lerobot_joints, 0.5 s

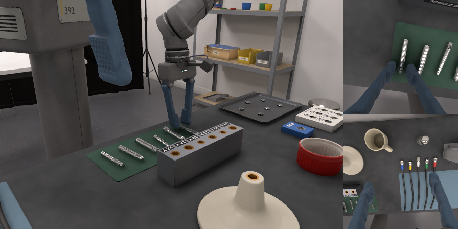R joints 90 -11 70 98 31 142 58, 449 -511 273, 0 0 -100, -37 -93 0, 124. L joints 98 18 -119 122 -125 73 -120, 378 19 26, 9 -5 -99, -46 -89 0, 24. Camera 598 -641 325, -32 87 -37, 94 35 1
{"right_j1.pos": 90.0, "right_j2.pos": -10.9, "right_j3.pos": 69.6, "right_j4.pos": 98.0, "right_j5.pos": 31.3, "right_j6.pos": 142.4, "right_j7.pos": 58.0, "right_grip.pos": 100, "left_j1.pos": 97.6, "left_j2.pos": 17.6, "left_j3.pos": -119.5, "left_j4.pos": 121.6, "left_j5.pos": -125.3, "left_j6.pos": 72.5, "left_j7.pos": -120.4, "left_grip.pos": 20}

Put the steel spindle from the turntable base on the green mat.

{"right_j1.pos": 90.0, "right_j2.pos": -10.9, "right_j3.pos": 69.6, "right_j4.pos": 98.0, "right_j5.pos": 31.3, "right_j6.pos": 142.4, "right_j7.pos": 58.0, "right_grip.pos": 100, "left_j1.pos": 107.8, "left_j2.pos": 20.5, "left_j3.pos": -112.3, "left_j4.pos": 125.1, "left_j5.pos": -113.2, "left_j6.pos": 77.7, "left_j7.pos": -126.5, "left_grip.pos": 20}
